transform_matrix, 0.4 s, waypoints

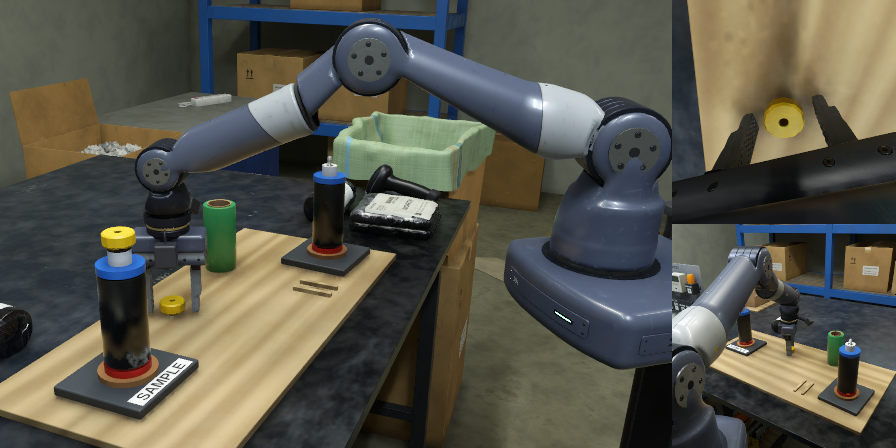R 660 -231 28, -1 1 -100, -98 21 1, 60. Base. Camera 715 761 509, -29 -90 -33, -95 30 3
matrix: -0.207 -0.978 -0.008 0.660 -0.978 0.207 0.005 -0.231 -0.003 0.009 -1.000 0.028; gripper: 0.060
base: 0.000 0.000 0.000

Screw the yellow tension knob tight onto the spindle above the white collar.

matrix: -0.207 -0.978 -0.008 0.660 -0.978 0.207 0.005 -0.230 -0.003 0.009 -1.000 0.029; gripper: 0.010
